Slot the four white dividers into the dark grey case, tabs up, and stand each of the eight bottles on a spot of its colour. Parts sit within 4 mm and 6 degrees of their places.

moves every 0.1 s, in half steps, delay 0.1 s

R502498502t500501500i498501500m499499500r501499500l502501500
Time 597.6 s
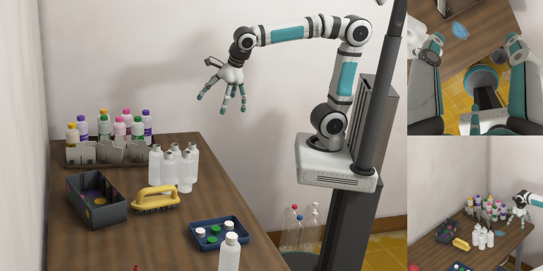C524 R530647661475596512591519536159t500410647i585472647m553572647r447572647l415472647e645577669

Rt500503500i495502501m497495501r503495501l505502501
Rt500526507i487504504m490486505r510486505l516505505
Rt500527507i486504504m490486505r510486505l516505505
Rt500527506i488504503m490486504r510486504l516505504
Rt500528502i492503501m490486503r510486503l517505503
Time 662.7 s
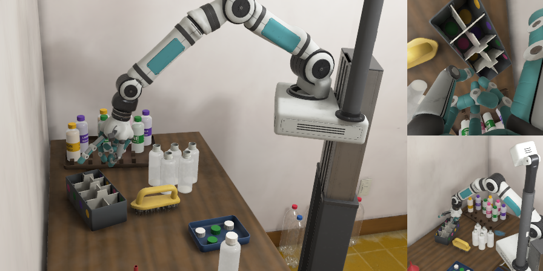C524 R437674584473596492446492584015t500483647i612464629m509512647r491512646l520507593e532549612

R479484604496502516500
R479484604496502516500
R477484604496500516500
R477484604498500516500
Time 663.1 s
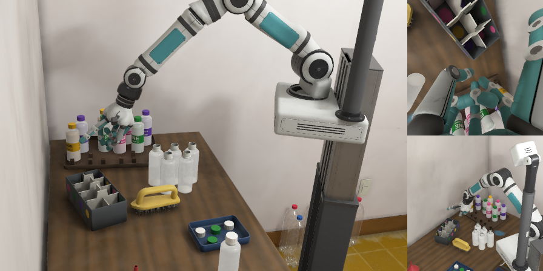C524 R432671606462592489448489584015t500483647i612464629m509512647r491512646l520507593e532546624

R479484602498502516500
R480484598496502516500
R480486594496500514500
R480486594496500514500
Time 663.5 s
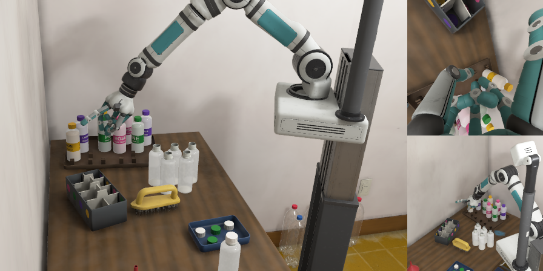C524 R427668628452586487450485585015t500483647i612464629m509512647r491512646l520507593e533545635

R480486594498500516500
R480486598498500516500
R477486602496502516500
R477486602496502516500
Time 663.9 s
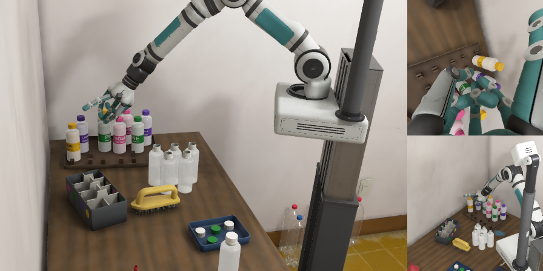C524 R421664652441579485453482586015t500483647i612464629m509512647r491512646l520507593e533547646

R480488596496500516500
R482498580498500514500
R487508561499500510500
R493514535499500506500
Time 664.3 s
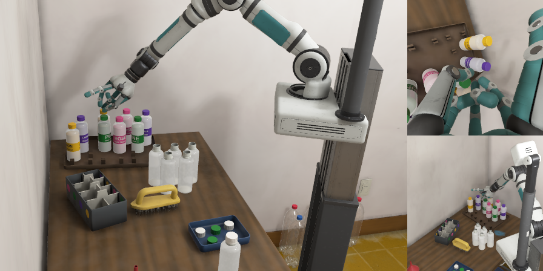C524 R417664669434573483454479587015t500483647i612464629m509512647r491512646l520507593e532552655

R498514516
R502510502
hold
hold
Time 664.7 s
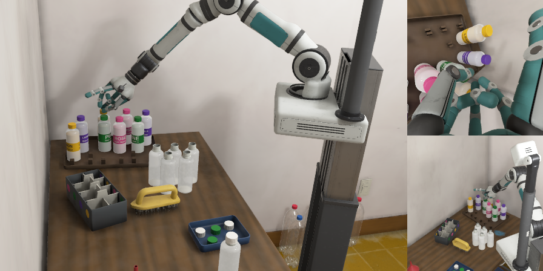C524 R416667671433572483455479587015t500483647i612464629m509512647r491512646l520507593e531554656

R504498501
hold
Rt500489499i496501503m504506500r496506500
Ri487504510
Rt500490500i486505511m504506500r496506500
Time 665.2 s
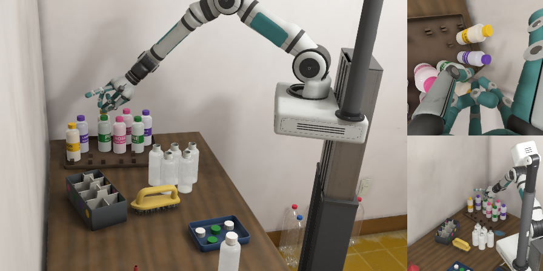C524 R416667671433572483455479587022t500478647i610464630m510514646r490514646l520507593e531554656

Rt500496500i486505510m504506500r495506500
Ri485505508m504506499r495506500
Ri485505508m505506500
Ri484505507m505507500
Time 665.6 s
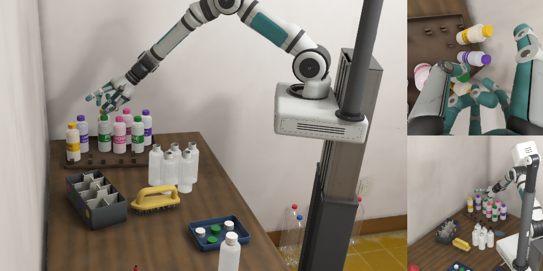C524 R416667671433573483455479587039t500472647i590471644m515521646r484522646l520507593e531554656

Ri484505506m506508501
Ri488504504m506509501
Ri491503502m507509501
Ri493502501m507509501
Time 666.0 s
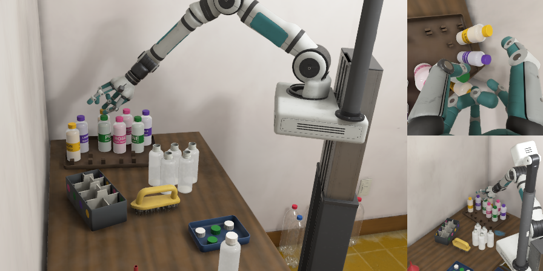C524 R416667671433573483455479587048t500472647i575476650m522531647r483523646l520507593e531554656

Rm507509500
Ri495502500m507509500
R502502500i495502499m507509499
R502510502i495502499m505508499
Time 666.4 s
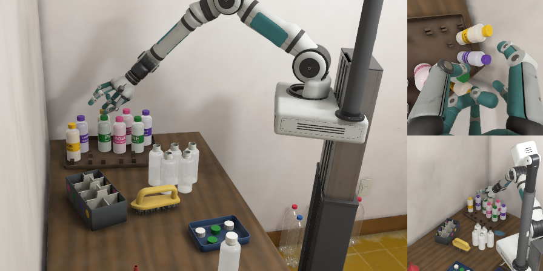C524 R416667671433572483455479587056t500472647i568478650m530541647r483523646l520507593e531554656

R502522502i495501499
R502534502i494502499
R502534500i494502499m501501500
R502526500i494502499
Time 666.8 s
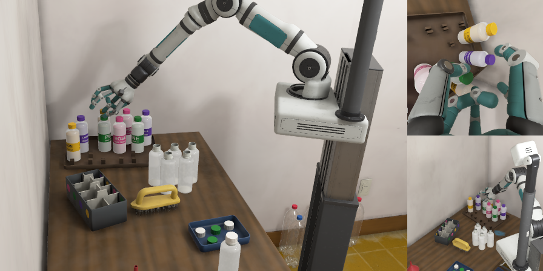C524 R416673671433573483455479587060t500472646i562480649m533546646r483523646l520507593e529558657

R502512500i494502499
R504504501i495502499
hold
hold
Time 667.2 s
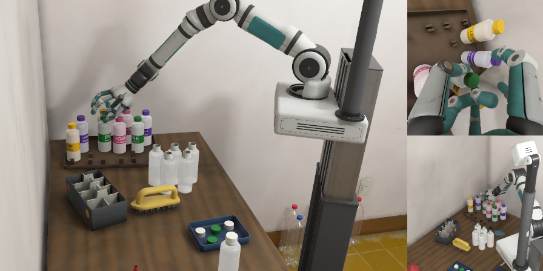C524 R416675671433572483455479587060t500472647i556482647m534546646r483523646l520507593e528560657

hold
Rt500510500r504494501
hold
Rr504494500
Rt500505500
